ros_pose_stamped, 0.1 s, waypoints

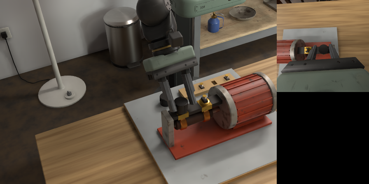R 723 -404 141, 58 2 -81, 5 -100 1, 41. Camera 1266 -675 706, -72 22 -65, 36 93 -8
pose: {position: {x: 0.7228, y: -0.4042, z: 0.1410}, orientation: {x: -0.951, y: -0.026, z: -0.307, w: 0.003}}
gripper: {position: 0.0410}

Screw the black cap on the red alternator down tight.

pose: {position: {x: 0.7221, y: -0.4070, z: 0.1409}, orientation: {x: -0.936, y: -0.169, z: -0.305, w: 0.053}}
